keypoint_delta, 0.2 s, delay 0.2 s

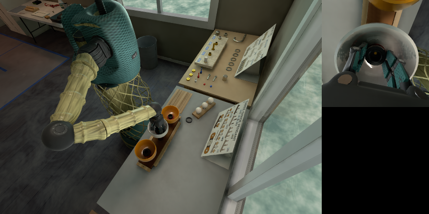R -110 974 547, 0 100 0, -82 0 58, 51. Base. Camera 1144, -8 80 60, 100 10 0

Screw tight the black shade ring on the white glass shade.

R500500500508501494491501504 B500500500
